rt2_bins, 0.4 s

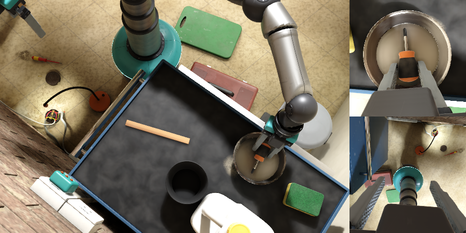R 399 41 258, 0 0 -100, 0 -100 0, 80. L 258 701 43, 33 5 -94, 16 -99 0, 35. Camera 509 584 991, -18 -15 -97, -60 80 -1

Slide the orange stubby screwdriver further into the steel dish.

0 128 128 128 128 128 128 0 128 128 122 128 128 128 255
